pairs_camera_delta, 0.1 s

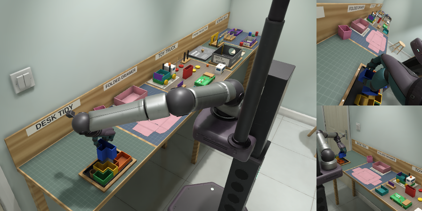R -247 160 1130, -16 75 64, 56 -46 68, 24, tips 15 24 124, 24 63 126, 6 64 125, -10 43 56, -22 42 51. Base. Camera 916, 4 -81 -58

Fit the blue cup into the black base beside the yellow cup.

position x=+1 y=+1 z=+2 rotation rx=-0.8 ry=+3.0 rz=+1.2 grip=-15 thumb thumb_x=+2 thumb_y=+12 thumb_z=-3 index index_x=-1 index_y=-7 index_z=-2 middle middle_x=+0 middle_y=-4 middle_z=-2 ring ring_x=+0 ring_y=-1 ring_z=+0 little little_x=+1 little_y=+0 little_z=+0 | base forward=+0 left=+0 turn_left=+0.0
